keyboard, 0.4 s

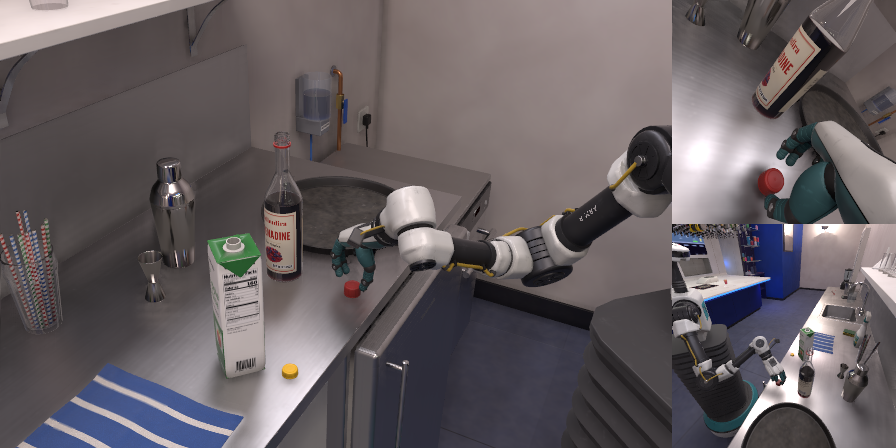R 48 706 1044, -4 100 5, -64 -7 77, 43, tips 15 18 124, 24 76 125, 6 76 125, -10 40 66, -22 39 60. Camera 746, 1 49 87, 100 -2 0

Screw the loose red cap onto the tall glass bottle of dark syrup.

> f10 z2 ring 0 0 -1
